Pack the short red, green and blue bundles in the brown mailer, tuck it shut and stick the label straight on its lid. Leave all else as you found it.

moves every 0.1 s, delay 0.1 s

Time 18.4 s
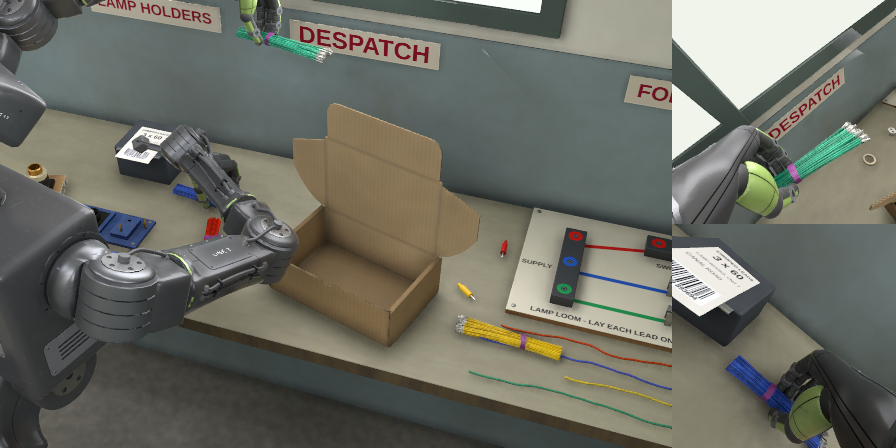C540 R432774599500600500532500595021t517527624i520563625m504563625r487562622l472561610e468732511 L466685604517598488443500418019t515471624i521437625m504438625r487439621l472440609e371660571

R500477499t499520494r500497499
R501463498500501499500
R504454494501502499500
R512456486502505498500e515480497
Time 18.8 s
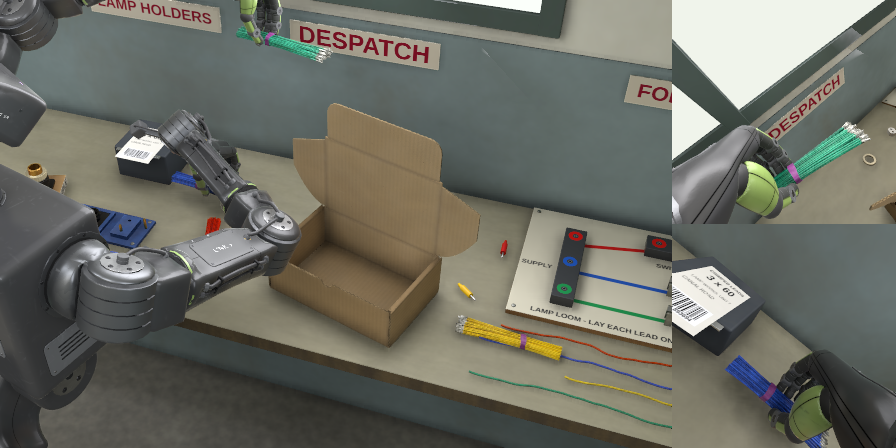C540 R433760598500600501533499594021t516527624i520563625m504563625r487562622l472561610e470726513 L465685604517598488443500418019t515471624i521437625m504438625r487439621l472440609e371660571

R524466475503509497500
R532478467503512497500 Lt501481494i500510497r500504498
R535488463504513496500
R536494463504514496500
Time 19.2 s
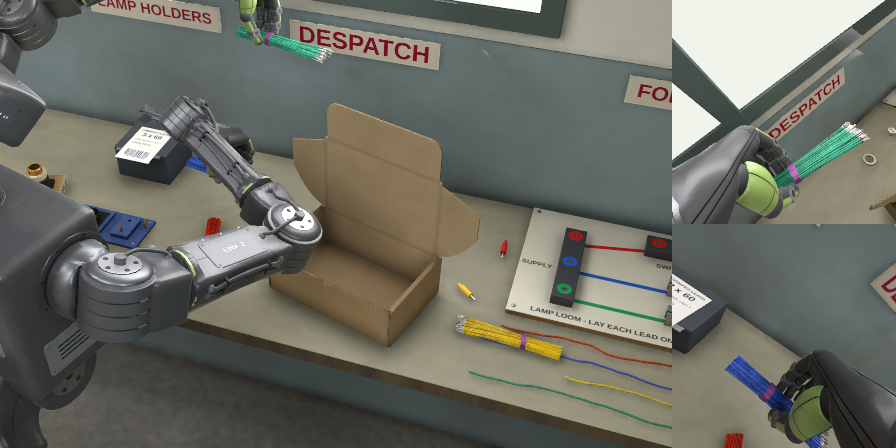C540 R446750586506600506548492588021t516527624i520563625m504563625r487562622l472561610e480723505 L466685604517598488443500418019t516471624i521436625m504438625r487440621l472440609e371660571

R536495463504514496500t498520494r501497499e524501471 Lr500502499
R537495463504514496500e523499470
R537495463504513496500e521500468
R537495463503511496500e520501465
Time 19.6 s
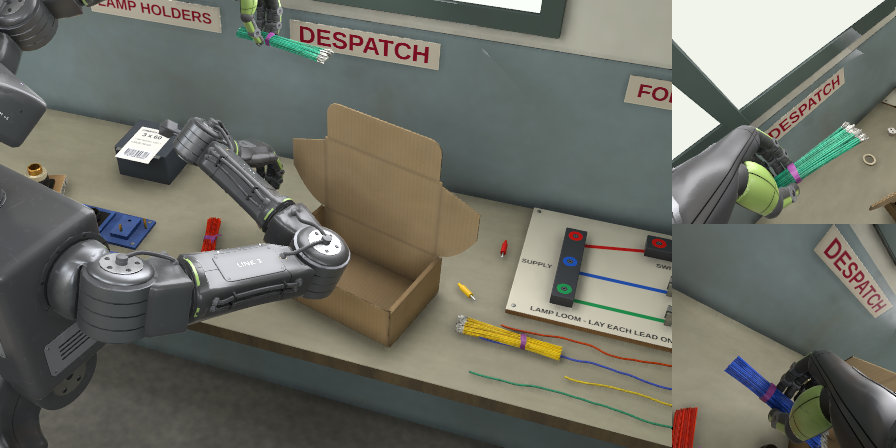C540 R462748570513599511564483575021t516527624i520563625m504563625r487563622l472561610e490724491 L466685604517598488443500418019t516471624i521436625m504438625r487440621l472440609e371660571

R537495464503510496500e520499462
R538495465503507497500e519497458
R539495466503504498500e518495452
R540494467503500498500e517492444
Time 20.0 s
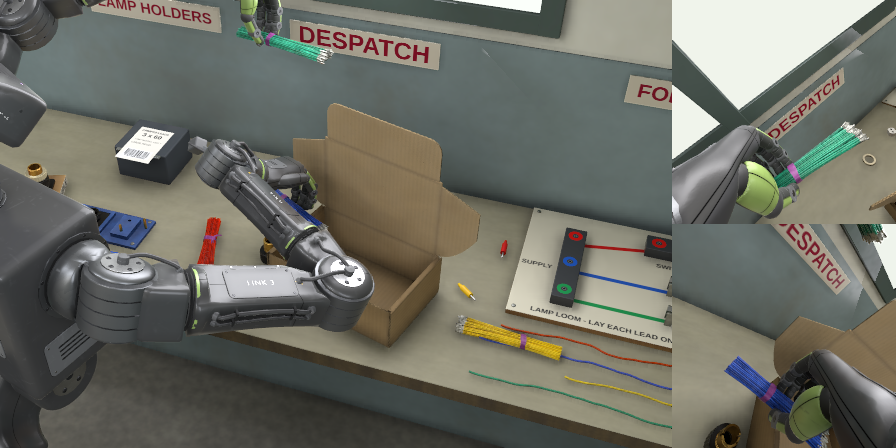C540 R479746555519597514570477567021t516527624i520563625m504563625r487563622l472561610e499723472 L466685604517598488443500418019t516471624i521436625m504438625r487440621l472440609e371660571

R540494468503495498500e513488438
R541495469502491499500e509484432
R541495471502489500500e503480431
R537494475502489500500
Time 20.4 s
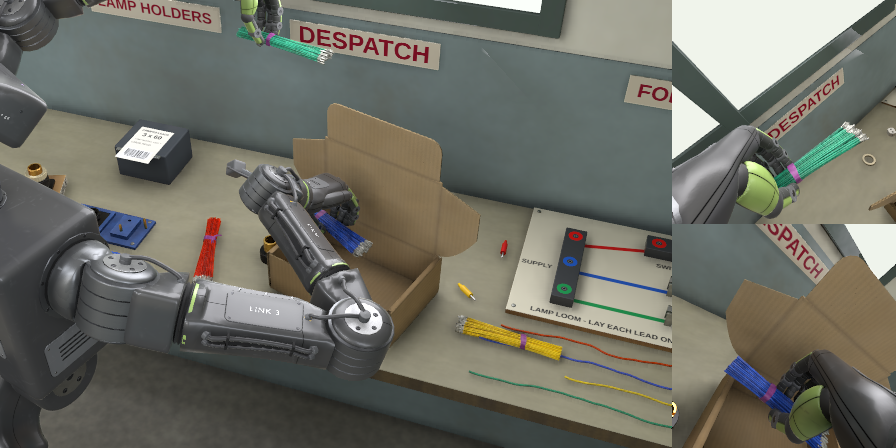C540 R498745542518596520562473574021t516527624i520563625m504563625r487563622l472561610e503716444 L466685603517598488443500418019t516471624i521436625m504438625r487440621l472440609e371660571

R528495482501491500500 Lt499481494r500501500
R516497489501494500500
hold
hold
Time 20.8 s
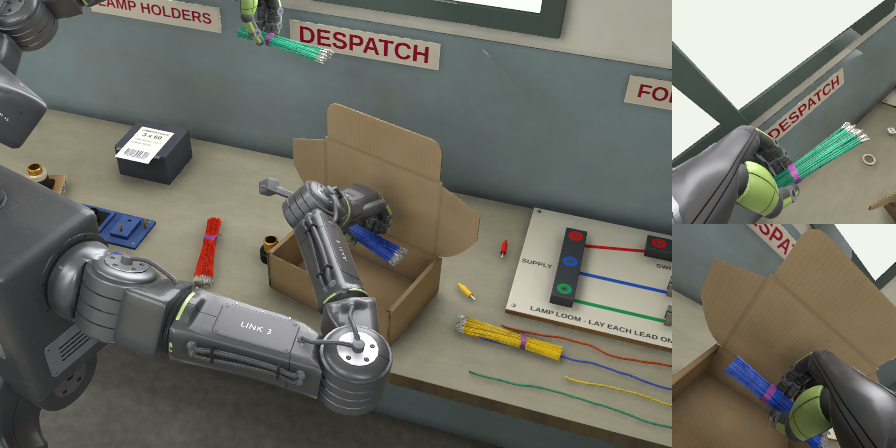C540 R506744537516596523555472579021t516527624i520563625m504563625r487563622l472561610e501711432 L466685604517598488443500418019t516471624i521436625m504438625r487440621l472440609e371660571

hold
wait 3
R498498500
hold
R498498500
